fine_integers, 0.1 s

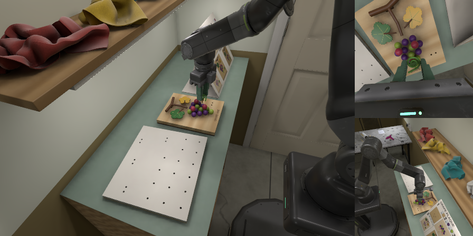R 520 -214 110, 1 0 -100, -31 -95 -1, 31. Base. Camera 356 394 583, 31 -66 -69, -93 -37 -6
52008,-21369,11038,-30985,4873,-79,3127,0,0,0

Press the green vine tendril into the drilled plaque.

50120,-25754,10420,-30974,4974,-71,0,17,-2,2
